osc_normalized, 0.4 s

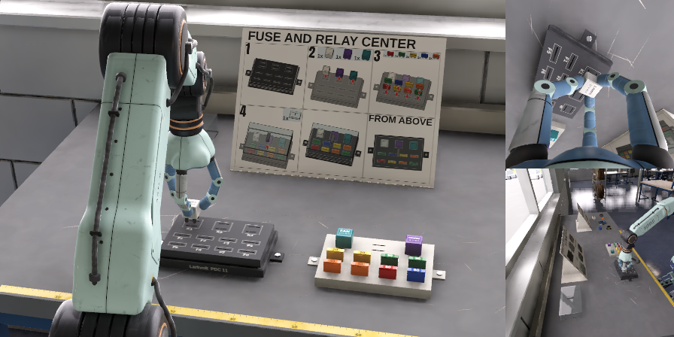R 511 153 75, 0 1 -100, 99 12 0, 25, tips 0 -18 145, 19 10 145, -19 11 145. Base. Camera -665 -417 844, 82 31 -47, 34 -94 -3

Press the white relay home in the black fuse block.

[0.009, -0.002, -0.101, 0.000, 0.000, 0.000, 0.86, 0.000, -0.008, 0.007, -0.007, 0.004, 0.000, 0.000, 0.000, 0.000, 0.000, 0.000, 0.000]
